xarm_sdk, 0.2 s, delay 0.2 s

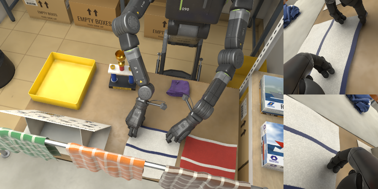R 633 -196 17, 2 0 -100, 94 -35 2, 57, tips 15 11 125, 23 83 126, 6 83 125, -10 40 66, -21 39 60. L 638 -5 17, 1 -1 -100, -64 77 -2, 58, tips 15 -10 125, 24 -83 126, 6 -84 125, -10 -40 66, -21 -39 60. Base. Camera 1158 -102 1173, -53 -8 -84, -16 99 1
right.set_servo_cartesian([633.3, -195.8, 17.0, 178.8, -0.2, 69.6])
right.set_gripper_position(504)
right.move_thumb(14.9, 11.0, 125.0)
right.move_index(23.0, 82.9, 125.7)
right.move_middle(5.7, 82.9, 125.4)
right.move_ring(-9.6, 40.2, 65.8)
right.move_little(-21.1, 38.9, 59.6)
left.set_servo_cartesian([637.9, -5.0, 16.9, -178.9, 0.1, -140.3])
left.set_gripper_position(517)
left.move_thumb(15.0, -10.4, 124.8)
left.move_index(23.8, -83.5, 125.6)
left.move_middle(6.3, -84.0, 125.2)
left.move_ring(-9.7, -40.1, 65.7)
left.move_little(-21.1, -39.3, 59.5)
base.move(0.0, 0.0, 0.0)

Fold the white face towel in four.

right.set_servo_cartesian([633.3, -195.8, 16.0, 178.9, -0.1, 69.5])
right.set_gripper_position(417)
right.move_thumb(15.8, 19.0, 124.0)
right.move_index(23.0, 79.0, 124.7)
right.move_middle(5.7, 78.0, 124.4)
right.move_ring(-9.7, 40.2, 62.8)
right.move_little(-21.1, 38.9, 57.6)
left.set_servo_cartesian([637.9, -4.6, 15.8, -179.0, 0.1, -140.3])
left.set_gripper_position(494)
left.move_thumb(15.2, -13.6, 125.0)
left.move_index(23.9, -81.6, 125.7)
left.move_middle(6.3, -82.1, 125.2)
left.move_little(-20.9, -39.4, 59.5)
base.move(-0.2, -0.1, 0.0)
